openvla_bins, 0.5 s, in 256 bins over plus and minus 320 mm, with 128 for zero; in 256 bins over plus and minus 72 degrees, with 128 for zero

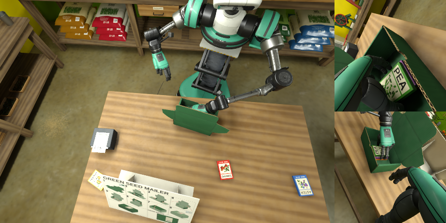R -16 -232 985, 3 40 92, 42 83 -37, 90, tips 15 -6 124, 24 99 125, 7 98 126, -10 41 66, -22 39 60. L 175 35 1026, -6 63 78, 94 30 -17, 79, tips 15 0 124, 24 -95 125, 6 -94 125, -10 -41 64, -22 -40 57. Base. Camera 1778, -4 -41 -91

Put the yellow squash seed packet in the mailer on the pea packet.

128 128 128 128 128 128 237 128 128 128 128 128 128 128 128 128 128 128 128 128 128 128 127 122 114 128 128 128 211 128 128 128 128 128 128 128 128 128 128 128 128 128 128 129 128 128 128
